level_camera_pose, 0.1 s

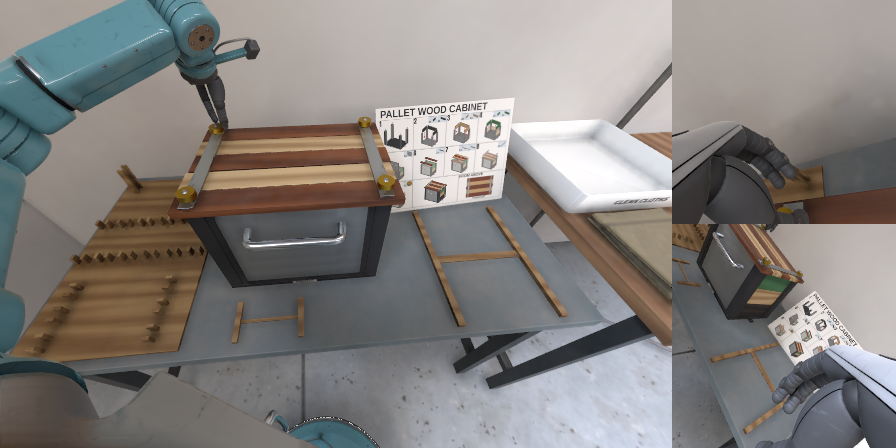R 515 219 52, 1 100 -1, -49 1 87, 39, tips 15 20 124, 24 74 125, 6 74 126. L -256 265 541, 1 100 1, 58 1 -82, 32, tips 14 -27 123, 24 -74 126, 7 -74 125. Base. Head 20 49. Camera 561, 0 75 66, 100 0 0
R629555263501600499451501587039t500500500i500500500m500500500 L436566385501600501558501418032t500500500i500500500m500500500 B500500500 E500500

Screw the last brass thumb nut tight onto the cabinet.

R629554263501600500451501587038i500501500m500501500 L434567380500600500557500418034t486502499 E499500
